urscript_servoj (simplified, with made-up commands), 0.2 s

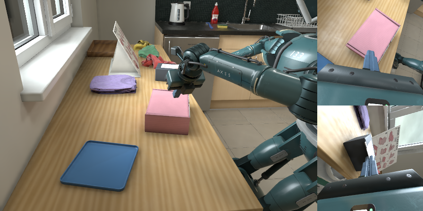R joints 118 102 -141 116 -37 -23 26, 489 -472 81, 99 -5 -16, 16 -1 99, 0. L joints 106 52 -99 101 115 -56 -24, 511 128 161, 23 -58 -78, -93 -38 1, 0. Torso joints 259. Base. Camera 521 907 488, 6 -90 -43, -100 -8 4
right: servoj([2.0648, 1.7838, -2.4686, 2.0184, -0.6394, -0.3956, 0.4487])
right: rq_move(254)
left: servoj([1.8524, 0.9022, -1.7263, 1.7589, 2.0147, -0.9740, -0.4128])
left: rq_move(255)
set_torso([0.259])
set_base([0.000, 0.000, 0.0000])

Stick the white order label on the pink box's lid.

right: servoj([2.0434, 1.7855, -2.4488, 2.0212, -0.6112, -0.3865, 0.4221])
right: rq_move(255)
left: servoj([1.8528, 0.9009, -1.7261, 1.7576, 2.0151, -0.9750, -0.4124])
